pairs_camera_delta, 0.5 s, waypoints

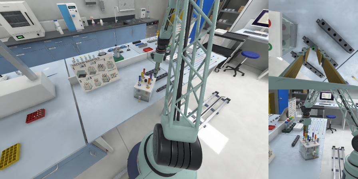R 236 -180 980, 0 68 74, 40 -68 62, 35. Base. Head -33 48. Camera 727, 0 -67 -74

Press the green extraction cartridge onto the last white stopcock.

position x=+0 y=+5 z=+6 rotation rx=+0.5 ry=+0.0 rz=+0.0 | base forward=+0 left=+0 turn_left=+0.0
